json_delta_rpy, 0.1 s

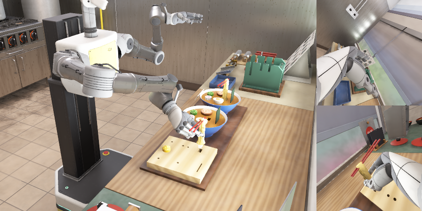R 714 -174 123, 78 29 -55, 35 -94 0, 7, tips 16 33 134, 17 65 135, 7 47 74, -11 43 65. L 403 521 418, 99 -11 -10, -11 -99 -2, 104, tips 9 10 133, 25 -112 135, 6 -113 135, -11 -113 131. Base. Camera 1031 -1149 762, -41 79 -46, 89 46 0

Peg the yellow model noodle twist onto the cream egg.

{"right": {"position": {"x": -2.2, "y": 15.1, "z": 15.7}, "grip": 0.00, "ring": {"ring_x": 0.0, "ring_y": 0.2, "ring_z": -1.0}}}
